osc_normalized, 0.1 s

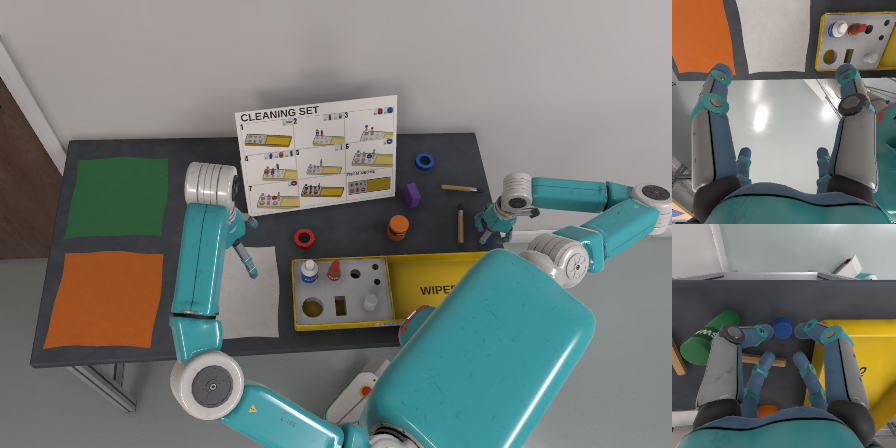R 168 -445 851, 0 2 -100, -2 100 2, 36, tips 0 -24 123, 25 0 123, 0 25 123, -25 0 123. L 491 174 1222, 0 0 -100, 0 -100 0, 126, tips 0 73 123, 73 0 123, 0 -73 123, -73 0 123. Base. Camera 87 436 2167, 27 -41 -87, -75 -66 8

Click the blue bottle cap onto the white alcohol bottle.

[0.002, -0.001, -0.020, 0.000, 0.000, 0.000, 0.44, 0.000, 0.000, 0.000, 0.000, 0.000, 0.000, 0.000, 0.000, 0.000, 0.000, 0.000, 0.000, 0.000, 0.000, 0.000, 0.000, 0.000, 0.000, -1.00, 0.000, 0.000, 0.000, 0.000, 0.000, 0.000, 0.000, 0.000, 0.000, 0.000, 0.000, 0.000, 0.000, 0.000, 0.000]
